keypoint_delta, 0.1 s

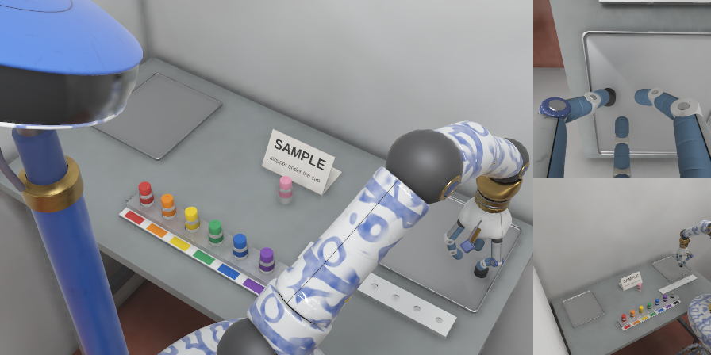R 390 1070 822, -1 100 0, -44 0 90, 35, tips 0 -26 147, 22 13 147, -22 12 146. Base. Camera 1134, 0 72 69, 100 0 0

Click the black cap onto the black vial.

R524509500504500496500501504i500500500m500500500 B500500500
